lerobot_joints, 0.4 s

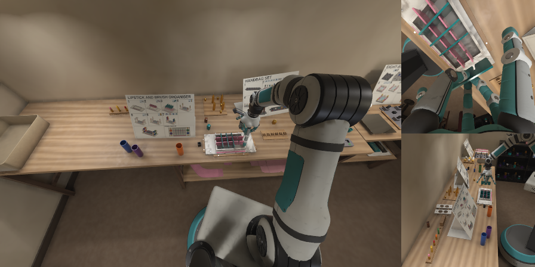R joints -15 36 102 -1 42 81, 583 142 947, 0 -1 -100, 42 -91 1, 2, tips 0 -8 146, 94 -31 143, 7 7 147, -6 8 147, -100 -33 140. Torso joints 742. Base. Camera 8 214 1676, 52 20 -83, 36 -93 0
{"j1.pos": -15.3, "j2.pos": 35.9, "j3.pos": 101.9, "j4.pos": -0.6, "j5.pos": 42.1, "j6.pos": 80.6, "grip.pos": 2, "thumb_x.pos": 0.0, "thumb_y.pos": -8.1, "thumb_z.pos": 145.8, "index_x.pos": 94.4, "index_y.pos": -31.1, "index_z.pos": 143.1, "middle_x.pos": 6.5, "middle_y.pos": 7.5, "middle_z.pos": 146.8, "ring_x.pos": -6.1, "ring_y.pos": 7.6, "ring_z.pos": 147.0, "little_x.pos": -99.6, "little_y.pos": -32.6, "little_z.pos": 140.2, "t1.pos": 742.3, "forward.pos": 0.0, "left.pos": 0.0, "turn_left.pos": 0.0}

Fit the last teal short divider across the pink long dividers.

{"j1.pos": -18.1, "j2.pos": 38.5, "j3.pos": 103.4, "j4.pos": 0.0, "j5.pos": 38.0, "j6.pos": 82.9, "grip.pos": 0, "thumb_x.pos": 0.0, "thumb_y.pos": -0.3, "thumb_z.pos": 141.0, "index_x.pos": 94.0, "index_y.pos": -31.0, "index_z.pos": 143.3, "middle_x.pos": 0.9, "middle_y.pos": 1.3, "middle_z.pos": 142.0, "ring_x.pos": -0.7, "ring_y.pos": 0.7, "ring_z.pos": 141.9, "little_x.pos": -99.6, "little_y.pos": -32.7, "little_z.pos": 140.3, "t1.pos": 742.3, "forward.pos": 0.0, "left.pos": 0.0, "turn_left.pos": 0.0}
